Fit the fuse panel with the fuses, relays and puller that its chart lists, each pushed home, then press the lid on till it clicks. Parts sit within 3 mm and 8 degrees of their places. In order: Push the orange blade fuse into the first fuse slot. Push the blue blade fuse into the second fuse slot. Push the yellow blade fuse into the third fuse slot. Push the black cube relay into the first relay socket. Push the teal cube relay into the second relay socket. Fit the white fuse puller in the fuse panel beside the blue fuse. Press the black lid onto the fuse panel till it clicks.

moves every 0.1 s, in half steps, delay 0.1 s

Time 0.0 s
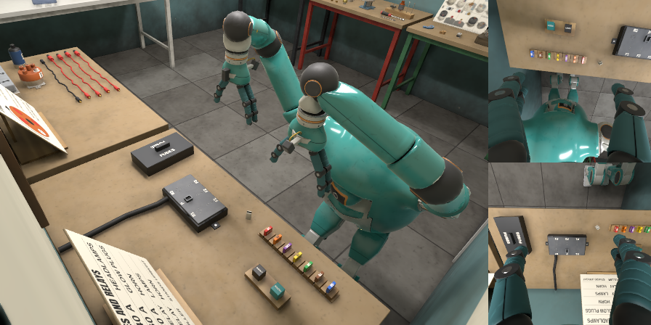C541 R499630458501600500571500429126t500425646i512574647m488574647e526603520 L539632391500600500429500570126t500575645i512426647m488426647e599608364

hold
B500499500
B499496498
B499491496
B498487495
B497483494
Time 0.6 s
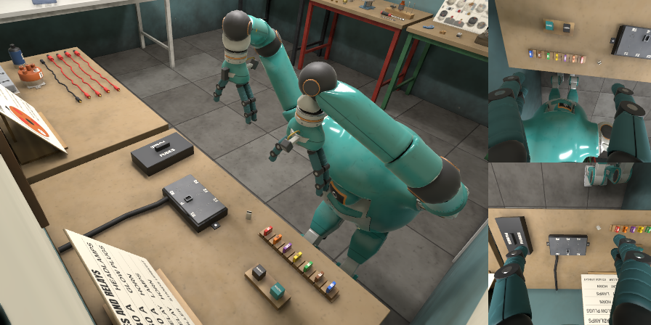C541 R498630461500600500570500429126t500425646i512574647m488574647e524603524 L537632393500600500429500571126t500575645i512426647m488426647e596608367

B497479492
B497476491
B496473490
B495470488
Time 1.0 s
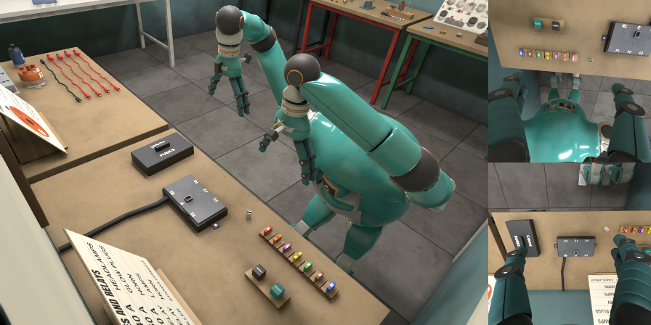C541 R493630470500600500569500427126t500425646i512574647m488574647e521603532 L531632402500600500431500572126t500575645i512426647m488426647e590608373

B495468487
B495466487
B494464487
B494463486
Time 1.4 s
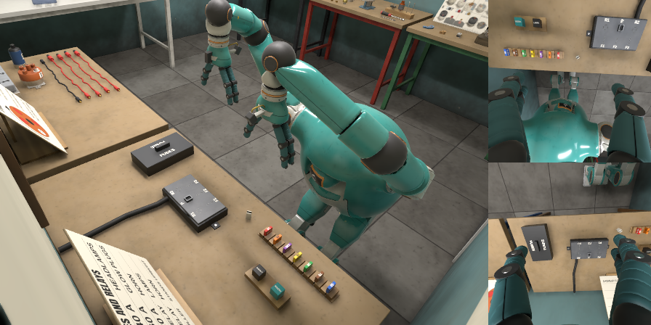C541 R484630489501600500565500424126t500425646i512574647m488574647e514603551 L519632419500600500434500575126t500575645i512426647m488426647e575608390

B494463485
B494462485
B494463486
B495464487
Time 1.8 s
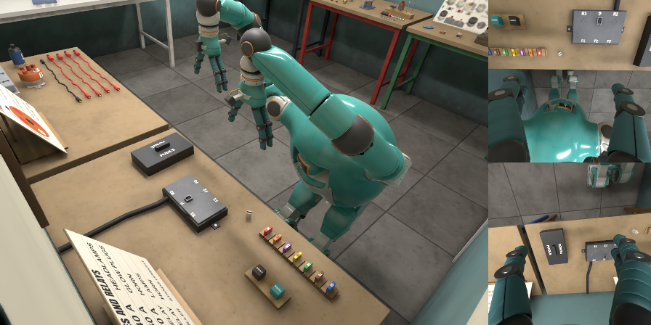C541 R475630509501600500562500422126t500425646i512574647m488574647e508603570 L507632438500600500437500578126t500575645i512426647m488426647e562608406

B495466487
B495468487
B495470488
B496472489
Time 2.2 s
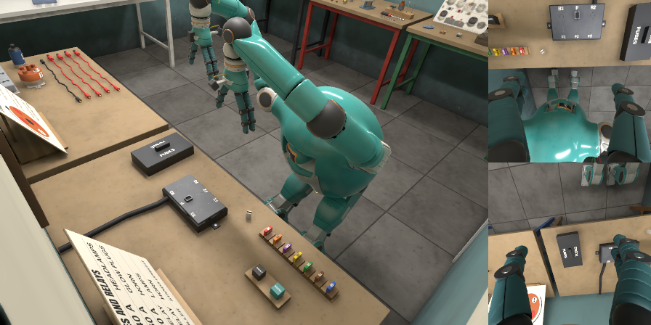C541 R469630525501600500559500419126t500425646i512574647m488574647e505603582 L498632453500600500440501580126t500575645i512426647m488426647e554608417

B496476491
B497479492
B498483494
B498487495
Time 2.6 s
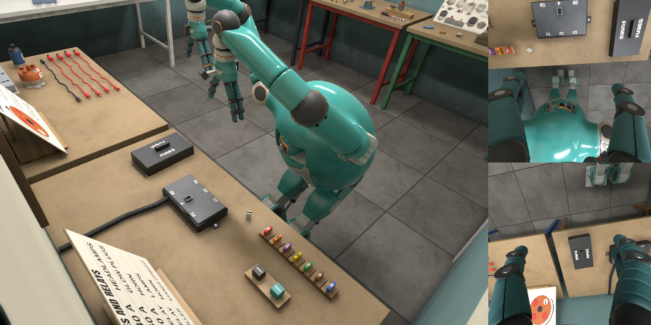C541 R464630540501600500557500418126t500425646i512574647m488574647e501603597 L491632466500600500443501582126t500575645i512426647m488426647e545608429

B498491496
B499495498
hold
hold
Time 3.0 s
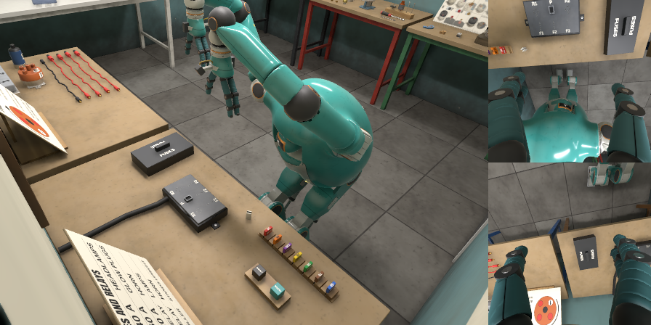C541 R463630544501600500556499417126t500425646i512574647m488574647e501603600 L489632470500600500443501582126t500575645i512426647m488426647e543608432

hold
hold
hold
hold
R498500504498502500500
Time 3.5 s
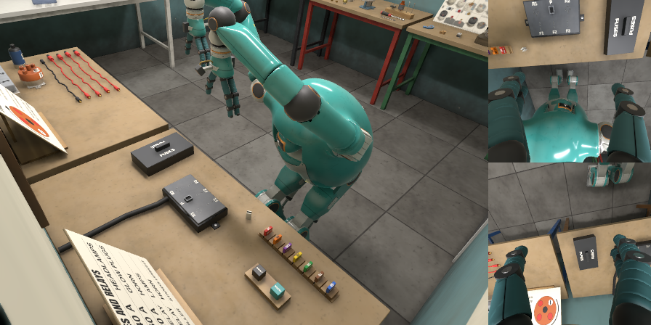C541 R463630544501600500556500417126t500425646i512574647m488574647e501603600 L489632470500600500443500582126t500575645i512426647m488426647e543608432

R491502511496502500500
R484504518494504499500
R479508524492508499500e496516522
R475510529488508499500e495522528
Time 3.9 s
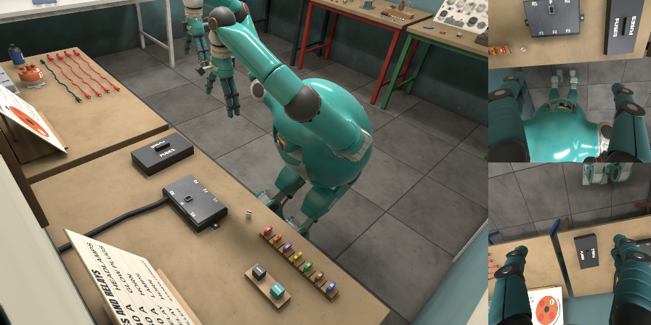C541 R460630547501600496554496416126t500425646i512574647m488574647e499606603 L489632470500600500443500582126t500575645i512426647m488426647e543608432

R470516533486508498500e490530533
R466522535486510496500e484536534
R462528534485510494500e480542534
R458536532485510494500
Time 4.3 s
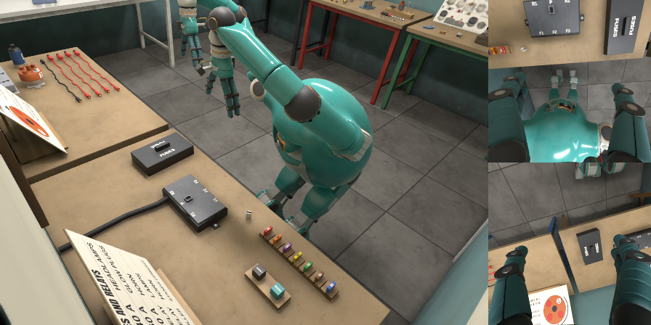C541 R455634553502599487548488413126t500425646i512574647m488574647e497612609 L489632470500600500443500582126t500575645i512426647m488426647e543608432

R455544525485508492500
R454550517485506492500
R453556507485504492500e460560518
R456562493487502491500e453562509
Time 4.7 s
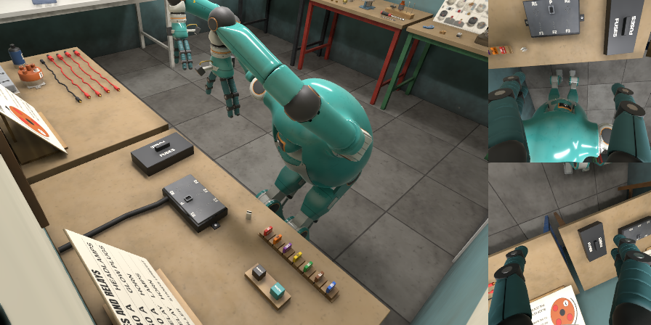C541 R444645558507596473541473413126t500425646i512574647m488574647e489627616 L489632470500600500443500582126t500575645i512426647m488426647e543608432

R458566477489498489500e448560496
R462566464493494491500e445556484
R465564448495492491500e445552474
R471558436497490494500e446542464
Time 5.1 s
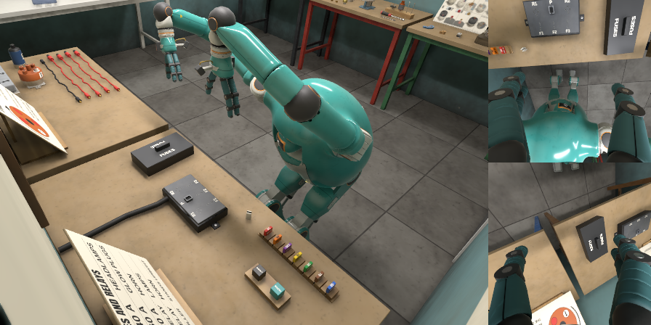C541 R435659552516593467541463417126t500425646i512574647m488574647e476639613 L489632470500600500443500582126t500575645i512426647m488426647e543608432

R478554427498488496500e446532456
R485546416502486498500e448524446
R489542412506486501500e450514438
R495532413508486503500e459502437
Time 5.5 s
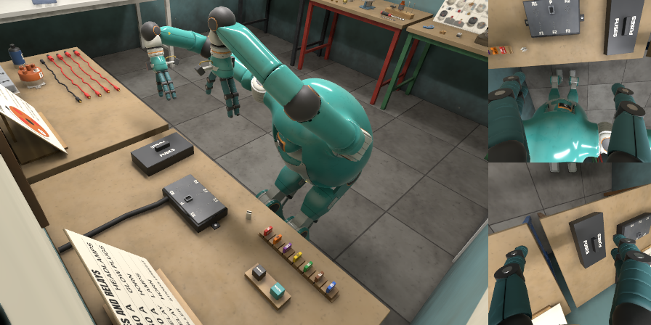C541 R431669537522592468547462420126t500425646i512574647m488574647e467644605 L489632470500600500443500582126t500575645i512426647m488426647e543608432

R501526416510486505500e463494434
R503520418511488507500e469486432
R506514424511488509500e477484437
R508508430511488511500e482480440
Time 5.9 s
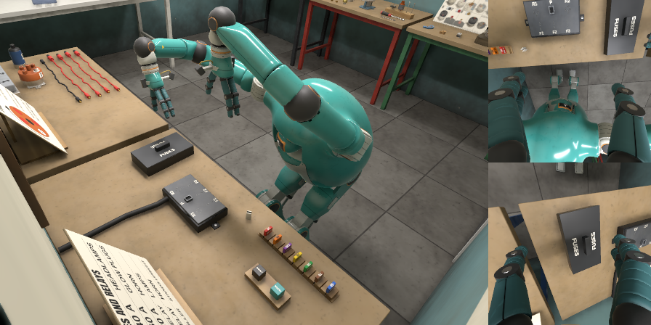C541 R431676517521596479557471423126t500425646i512574647m488574647e458642586 L489632470500600500443500582126t500575645i512426647m488426647e543608432

R506504440511490513500e488474444
R508498449511492513500e493472451
R507496456511492513500e498474460
R504498464509494513500e500476464
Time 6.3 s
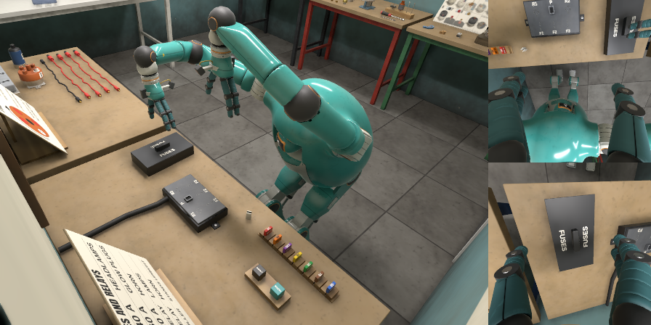C541 R432676504513599489565483426126t500425646i512574647m488574647e456637575 L489632470500600500443500582126t500575645i512426647m488426647e543608432

R503496472507496511500e501482472
R504494480505496509500e501484476
R504496486e502488486
R501500492502498502500
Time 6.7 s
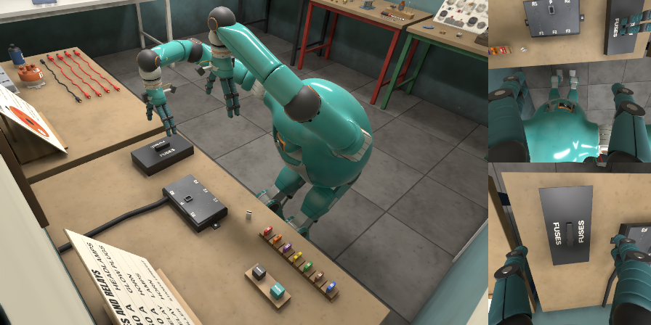C541 R433676499506600495569492428126t500425646i512574647m488574647e456633570 L489632470500600500443500582126t500575645i512426647m488426647e543608432

hold
hold
Rt500501500i500499500m500499500 L500502498t500499500i500501500m500501500
Rt500509500i500491500m500491500 L507508491t500491500i500509500m500509500
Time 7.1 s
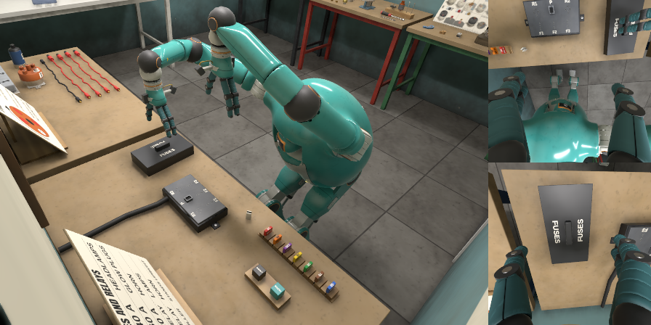C541 R433676498505600495569493428126t500425646i512573647m488573647e456633569 L489632470500600500443500582126t500575645i512426647m488426647e543608432

Rt500512500i500488500m500488500 L514516479t500488500i500512500m500512500
Rt500511499i500489499m500489499 L524524464t500489500i500511500m500511500
Rt500508499i500490499m500490499 L531532455500498500500t500492500i500511500m500511500
Rt500506500i500489500m500489500 L536538450498496498500t500494500i500511500m500511500
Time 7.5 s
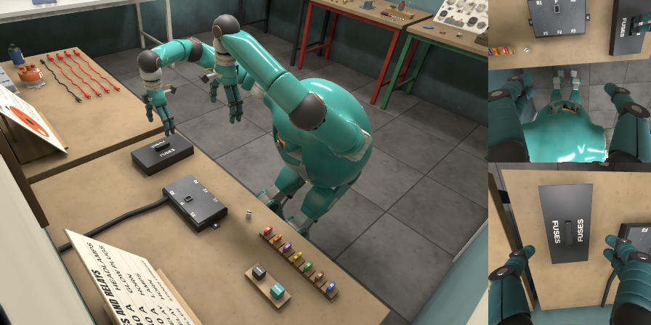C541 R433676498505600495569493428105t500438645i512560647m488560647e456633569 L493636464500600500443500582106t500562646i512439647m488439647e545609425

Rt500506500i500488500m500488500 L536538450t500494500i500511500m500511500
Rt500506500i500488500m500488500 L533536451498498498500t500494500i500511500m500511500
Rt500507500i500488500m500488500 L534536449498498498500t500493500i500511500m500511500
Rt500508500i500488500m500488500 L536538450498496498500t500492500i500511500m500511500
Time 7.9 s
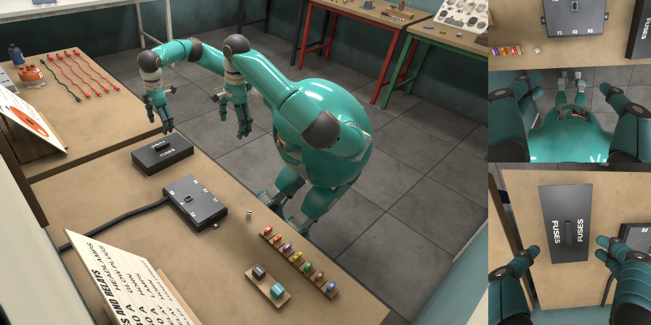C541 R433676498505600495569493428080t500447646i512544646m488544646e456633570 L502646452501600498441502581082t500554646i512455647m488455647e555616409

Rt500509500i500488500m500488500 L535538452t500492500i500512500m500512500e545518455
Rt500509500i500488500m500488500 L533536451498498498500t500491500i500512500m500512500
Rt500509500i500488500m500488500 L533536451498498498500t500491500i500512500m500512500
Rt500509500i500489500m500489500 L534538449498496498500t500491500i500512500m500512500
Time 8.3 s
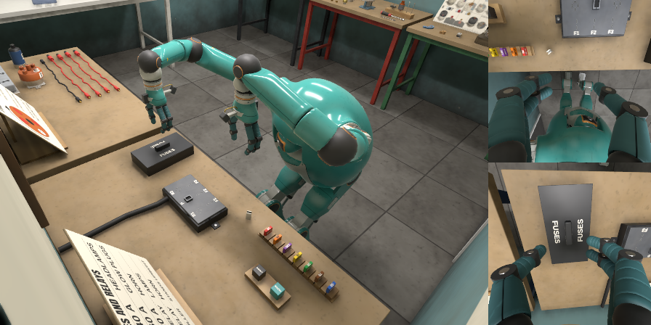C541 R433676498505600495569493428055t500458646i512530647m488530647e456633569 L510654441502600497440504580057t500543646i512469647m488469647e564620400

Rt500512500i500495500m500495500 L536536450t500489500i500513500m500513500
Rt500512500i500496500m500496500 L536536450498498498500t500488500i500511500m500511500
Rt500512500 L534538449498496498500t500487499i500506499m500506499
Rt500503499i500496499m500496499 L533538451t500487499i500504499m500504499
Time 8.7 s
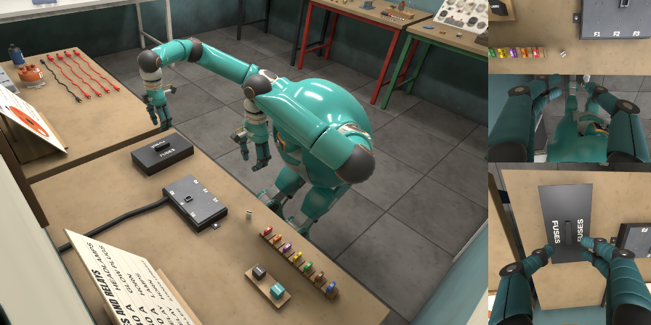C541 R433676498505600495569493428035t500472646i512523647m488523647e456633569 L517662430504600496437505578030t500529646i512482647m488482647e574626392

Rt500511496i500489497m500489497 L535536452498498500500t500497499i500503499m500503499
Rt500503500i500498500m500498500 L536536450498498500500t500489496i500511497m500511497e554516482
Rt500510498i500495499m500495499 L533536451498496498500t500495500i500501500m500501500
Rt500499502i500505502m500505502 L533538451t500498501i500498501m500498501
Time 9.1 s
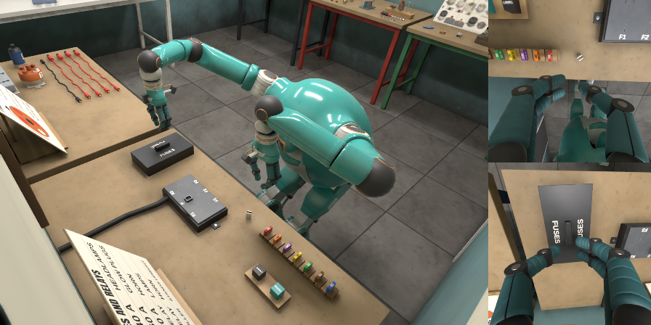C541 R433676498505600495569493428022t500478644i512517645m488517645e456633569 L524669420504600495436506577014t500519644i512488645m488488645e584630388

L534538449498498498500t500500502
L536538450498498500500t500494498i500505499m500505499
Ri500502500m500502500 L535536452498496500500t500499500i500499500m500499500
L533536451
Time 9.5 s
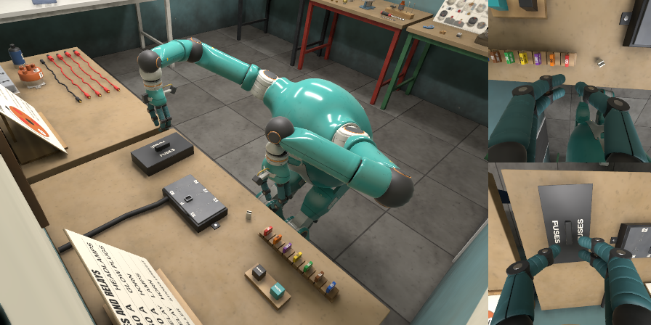C541 R433676498505600495569493428027t500478646i512521647m488521647e456633569 L533679408505600494434508575011t500516644i512487646m488487646e598636385

L531534455
L522524466t500501501
L514514479
L507506491498500500500
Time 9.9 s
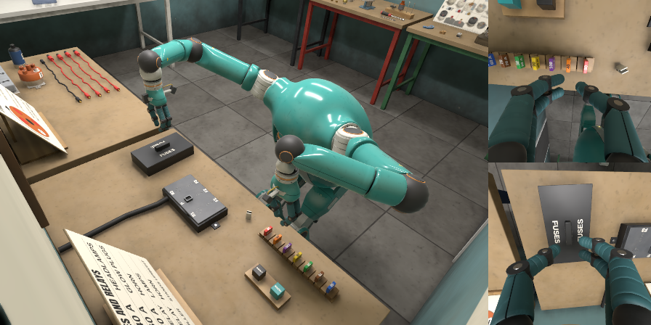C541 R433676498505600495569493428027t500477646i512522647m488522647e456633569 L538684401505600494434508575017t500518646i512484646m488484646e606638385

L502502498
hold
hold
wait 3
L498514498
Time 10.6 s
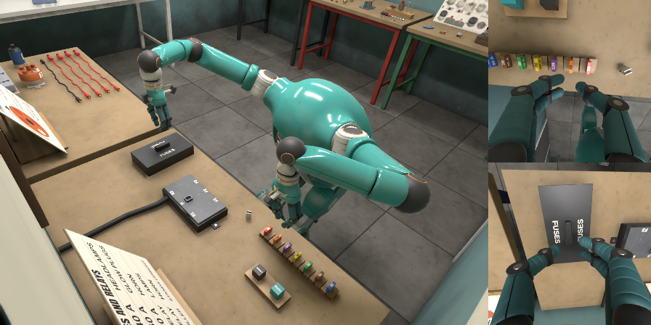C541 R433676498505600495569493428027t500477646i512522647m488522647e456633569 L538684400505600493434509575017t500518646i512484646m488484646e606638385

L497530494
L493550489
L493562489e498508498
L495558491
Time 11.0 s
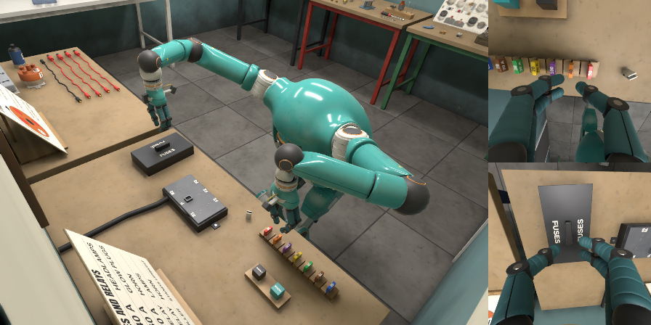C541 R433676498505600495569493428027t500477646i512522647m488522647e456633569 L537693399506600493434509575017t500518646i512484646m488484646e606640384

L496546496
L498534498
L500522500
L500510500
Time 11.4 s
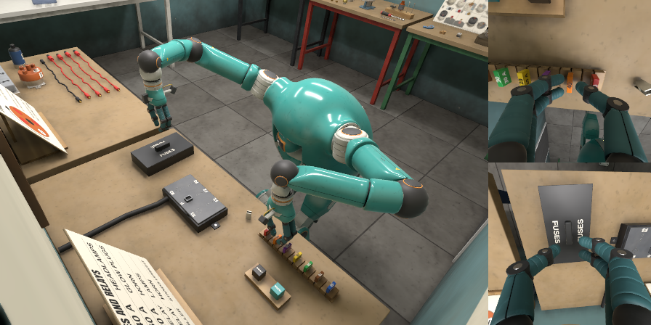C541 R433676498505600495569493428027t500477646i512522647m488522647e456633569 L537702398506600493434509575017t500518646i512484646m488484646e606642384

hold
hold
hold
Lt500494500i500504500m500504500
hold
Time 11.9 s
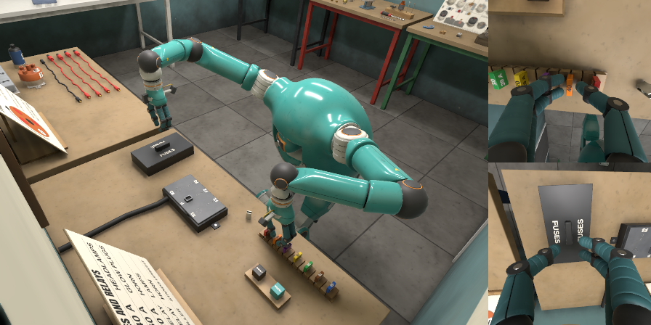C541 R433676498505600495569493428027t500477646i512522647m488522647e456633569 L537703398505600493434509575016t500518646i512484646m488484646e606642384

Lt500494500i500504500m500504500
Lt500494500i500504500m500504500
Lt500494500i500504500m500504500
Lt500494498i500503499m500503499
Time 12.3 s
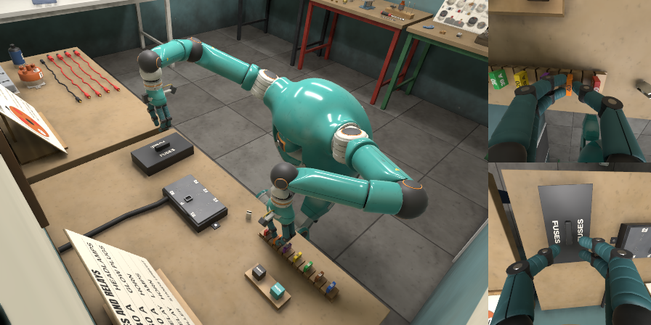C541 R433676498505600495569493428027t500477646i512522647m488522647e456633569 L537703398505600493434509575005t500511647i512488647m488488647e606642384

Lt500484491i500512494m500512494
Lt500474483i500521489m500521489
L500494500t500471481i500524488m500523488
L500484500m500523488
L500466502
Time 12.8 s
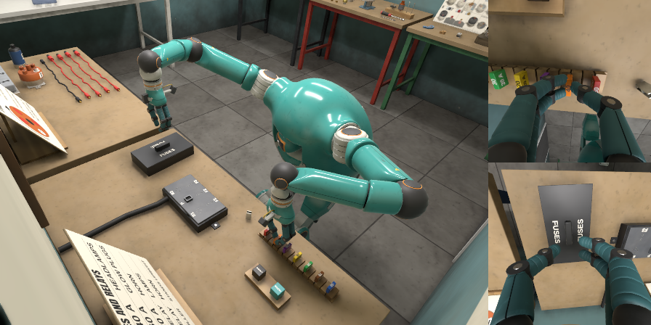C541 R433676498505600495569493428027t500477646i512522647m488522647e456633569 L537702398505600493434509575002t500508645i512489646m488489646e606642384

L500446502
L493434505
L483434512
L468444521
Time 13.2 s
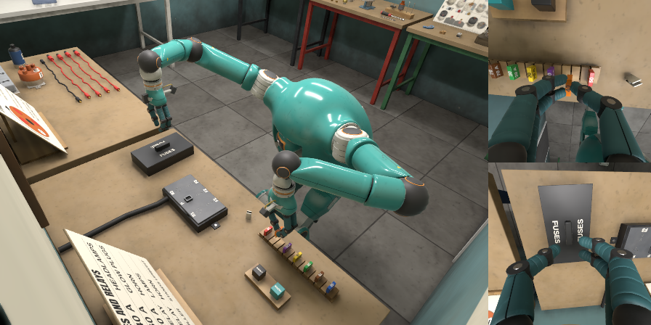C541 R433676498505600495569493428027t500477646i512522647m488522647e456633569 L536691398505600493434508575002t500508645i512489646m488489646e605640384

L448456531e435482503
L433470541e419480507
L420484548e406486512
L412494553e402490517
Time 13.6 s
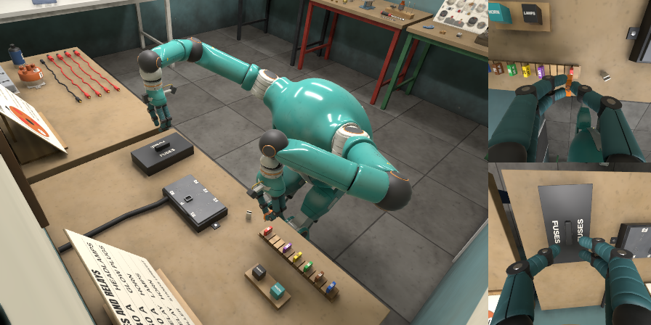C541 R433676498505600495569493428027t500477646i512522647m488522647e456633569 L526681405505600493434509575002t500508645i512489646m488489646e592636385

L408498554
L407498556
L407500556500500500500
L410502555
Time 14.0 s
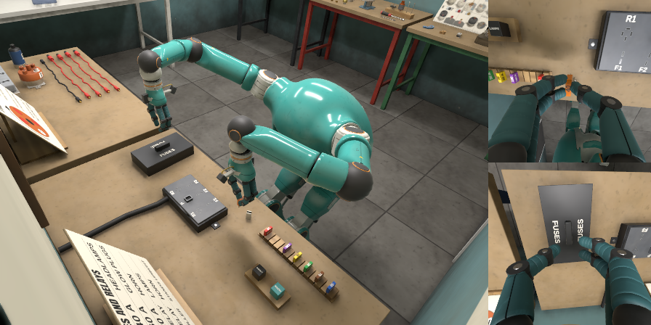C541 R433676498505600495569493428027t500477646i512522647m488522647e456633569 L503681418506600493434509575002t500508645i512489646m488489646e564635393

L414506553
L427516544e433500545
L448528531
L472532517
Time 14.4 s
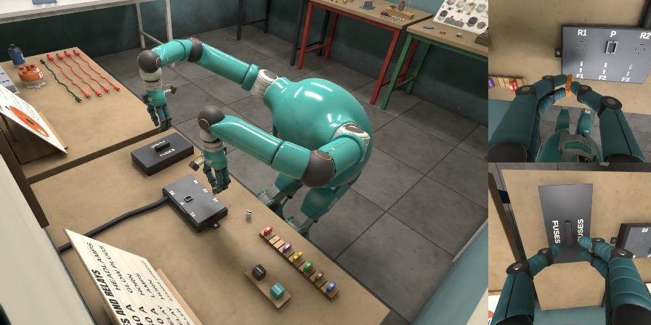C541 R433676498505600495569493428027t500477646i512522647m488522647e456633569 L486683429507600493434509575002t500508645i512489646m488489646e548635402

L489528507
L498518500
L500508500
hold
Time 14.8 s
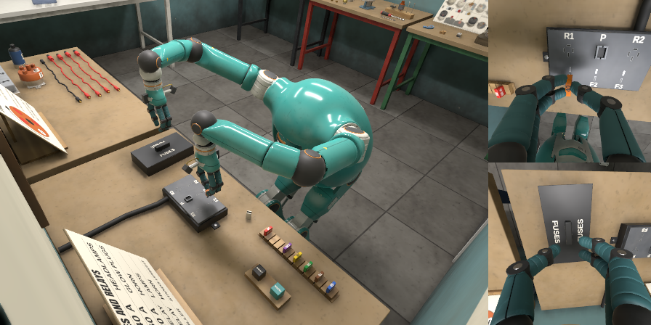C541 R433676498505600495569493428027t500477646i512522647m488522647e456633569 L483688430506600493434509575002t500508645i512489646m488489646e547637402

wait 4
Lt500473483i500524488m500524488
hold
hold
L500508498
L500518496500498500500
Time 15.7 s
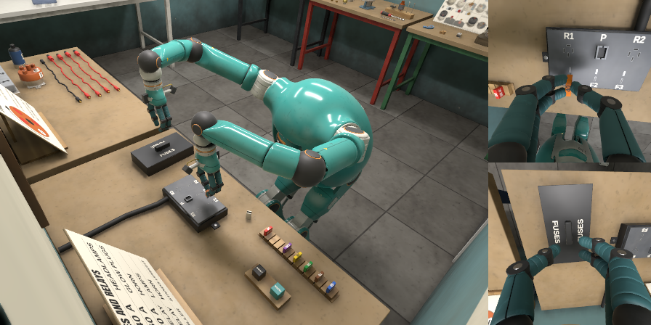C541 R433676498505600495569493428027t500477646i512522647m488522647e456633569 L483688430506600493434509575002t500508645i512489646m488489646e547637402

L500520496
L500516496
L500514498
L500512498502500502500
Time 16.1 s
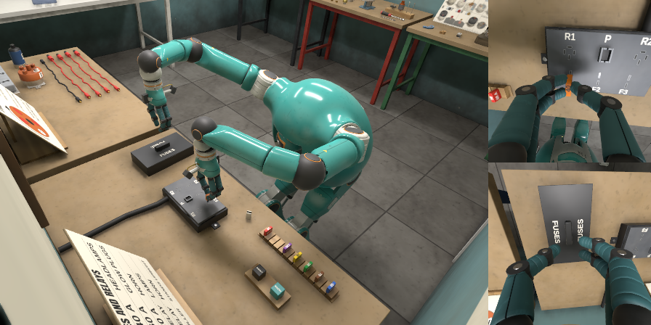C541 R433676498505600495569493428027t500477646i512522647m488522647e456633569 L484693429506600493434509574002t500508645i512489646m488489646e547640401

L500508498
L500508500500500500500
L500508500
L500508500
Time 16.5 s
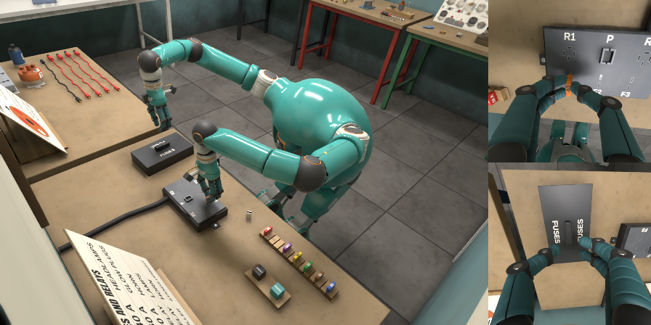C541 R433676498505600495569493428027t500477646i512522647m488522647e456633569 L484695429505600494434508574002t500508645i512489646m488489646e548641401

L500510500
L500512500
hold
hold
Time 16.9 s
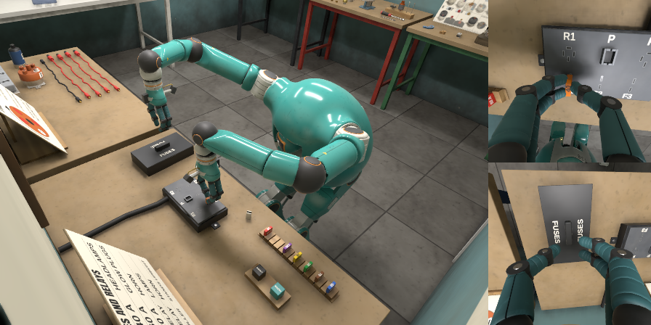C541 R433676498505600495569493428027t500477646i512522647m488522647e456633569 L484696429505600494434508574002t500508645i512489646m488489646e548641400

hold
hold
L500508500
L500512500
L500518500
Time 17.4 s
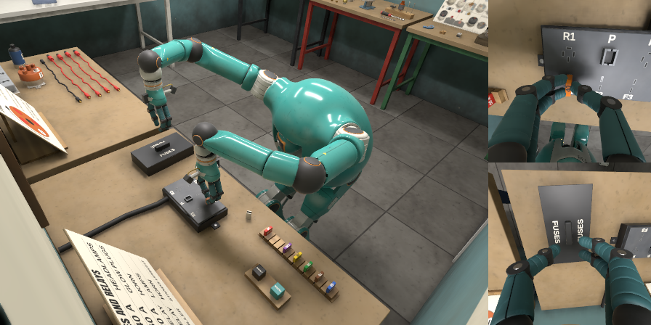C541 R433676498505600495569493428027t500477646i512522647m488522647e456633569 L483696429505600494434508574002t500508645i512489646m488489646e548642400

L500522500
L500524500
L500528500
L500524498
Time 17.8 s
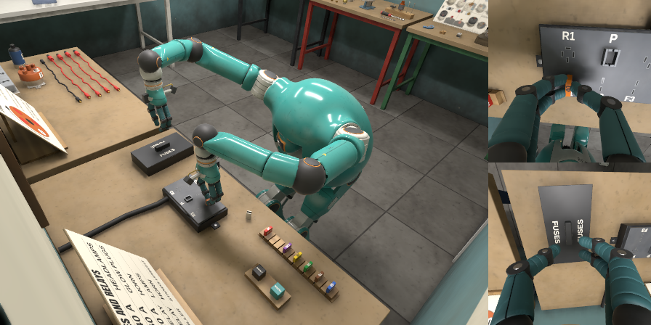C541 R433676498505600495569493428027t500477646i512522647m488522647e456633569 L483698429505600494434508574002t500508644i512489646m488489646e548642400

L500524498t500472482i500523489m500523489
L500518498
L500510498
L500502500
L500496500
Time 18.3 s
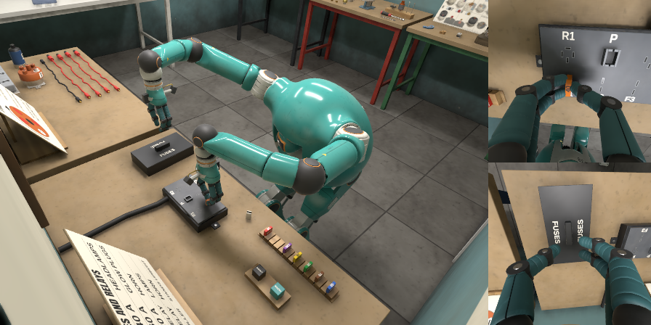C541 R433676498505600495569493428027t500477646i512522647m488522647e456633569 L483698429505600494434508574002t500508644i512489646m488489646e547642400

L500494500
hold
hold
L500500500
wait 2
R500500500
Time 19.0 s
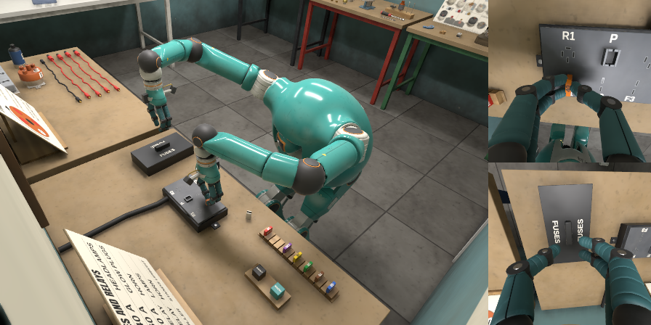C541 R433676498505600495569493428027t500477646i512522647m488522647e456633569 L483698429505600494434508574002t500508645i512489646m488489646e548642400

Lt500482491i500514494m500515494
Lt500497499i500503499m500503499
Lt500501500i500499500m500499500
Lt500502500i500498500m500498500
Lt500503499i500497500m500497500
Lt500503499i500496500m500496500
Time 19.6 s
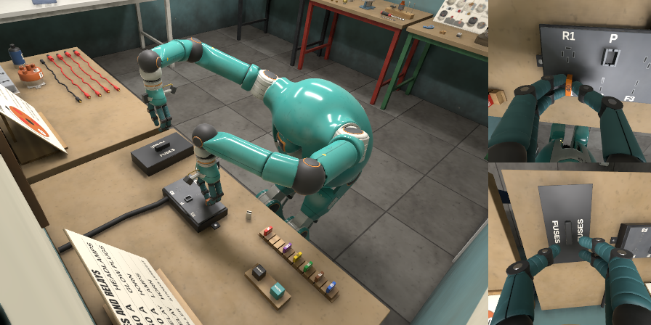C541 R433676498505600495569493428027t500477646i512522647m488522647e456633569 L483698429505600494434508574007t500511645i512487646m488487647e548642400

Li500497500
Lt500504500i500499500m500499500
L502494500
L502480498t500503501
